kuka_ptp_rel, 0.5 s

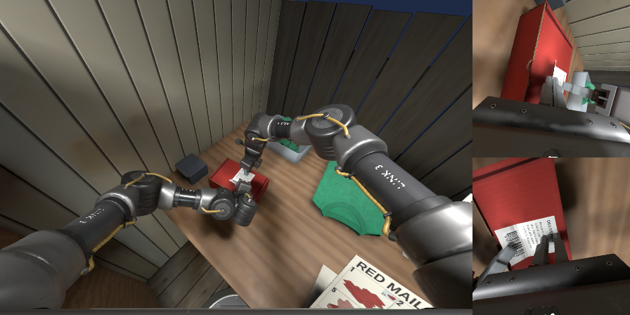R joints 85 -2 -124 53 -51 14 97, 633 -53 97, 8 11 -99, 82 -57 0, 13. L joints 57 5 -106 89 -9 -89 3, 559 -7 97, 84 9 -54, 53 -36 77, 0. Torso joints 930. Base. Head 0 48. Camera 129 -1 745, 67 0 -74, 0 -100 0

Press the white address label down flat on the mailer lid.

R: PTP_REL {A1 -0.42, A2 -0.13, A3 -0.09, A4 -0.42, A5 0.21, A6 -0.09, A7 -0.17}
L: PTP_REL {A1 0.08, A2 -0.03, A3 0.08, A4 0.04, A5 -0.01, A6 -0.08, A7 -0.04}
L: GRIP(16.2)
